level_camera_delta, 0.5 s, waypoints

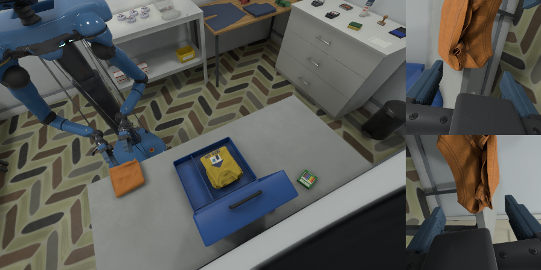R -664 1036 506, 55 26 -79, 11 -96 -24, 94. L -559 1012 576, 23 45 -86, -20 89 41, 90. Base. Camera 1823, -6 83 55, 100 8 0

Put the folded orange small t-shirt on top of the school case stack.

R542509409474500488500 L507526486459500480503 B500500500
